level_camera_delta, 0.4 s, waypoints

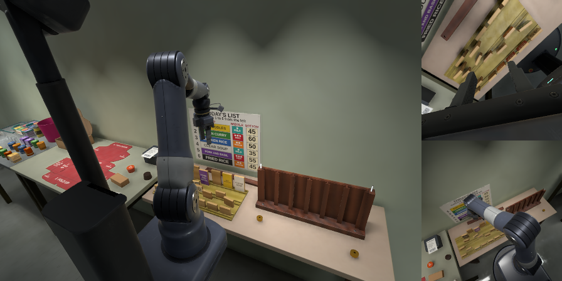R -74 464 905, -1 100 -3, 48 -2 -88, 55. Base. Camera 764, -5 46 89, 99 11 0

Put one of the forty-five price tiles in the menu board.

R524591421501552498477
